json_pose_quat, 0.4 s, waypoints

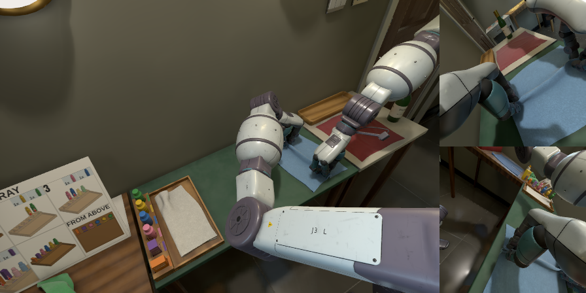R 432 -101 25, 0 2 -100, 25 97 2, 1, tips 22 33 153, 29 53 151, 6 55 151. L 621 -156 26, -1 -3 -100, 26 97 -3, 1, tips 22 -34 153, 29 -56 153, 7 -55 152. Base. Camera 244 478 718, 58 -41 -70, -65 -75 -10
{"right": {"position": [0.432, -0.101, 0.025], "rotation": [0.003, -0.126, -0.992, -0.011], "gripper": 0.001, "thumb": [0.022, 0.033, 0.153], "index": [0.029, 0.053, 0.151], "middle": [0.006, 0.055, 0.151]}, "left": {"position": [0.621, -0.156, 0.026], "rotation": [0.002, -0.130, -0.991, 0.013], "gripper": 0.001, "thumb": [0.022, -0.034, 0.153], "index": [0.029, -0.056, 0.153], "middle": [0.007, -0.055, 0.152]}, "base": [0.000, 0.000, 0.000]}

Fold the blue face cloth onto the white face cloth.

{"right": {"position": [0.432, -0.101, 0.049], "rotation": [0.003, -0.125, -0.992, -0.012], "gripper": 0.000, "thumb": [0.024, 0.059, 0.144], "index": [0.028, 0.043, 0.146], "middle": [0.007, 0.053, 0.150]}, "left": {"position": [0.621, -0.156, 0.050], "rotation": [0.002, -0.131, -0.991, 0.014], "gripper": 0.000, "thumb": [0.024, -0.060, 0.145], "index": [0.029, -0.042, 0.147], "middle": [0.007, -0.052, 0.150]}}
